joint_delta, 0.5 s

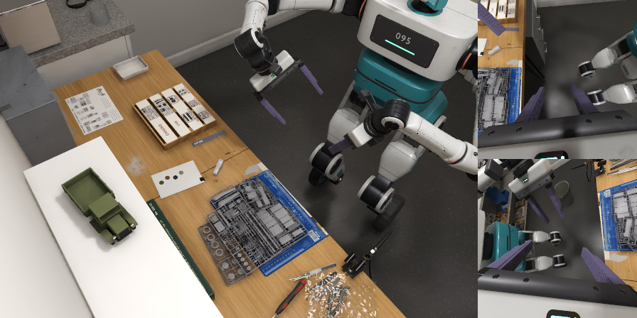R joints 97 35 -86 71 -48 97 -21, 469 -115 247, -37 51 -78, 78 -29 -56, 128. L joints 66 29 -54 102 -90 94 -31, 430 32 158, -9 -45 -89, -99 13 4, 65. Torso joints 289. Base. Camera 1256 347 1127, -46 -41 -79, -68 73 2

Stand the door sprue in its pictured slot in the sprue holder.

L515453432501426514524500
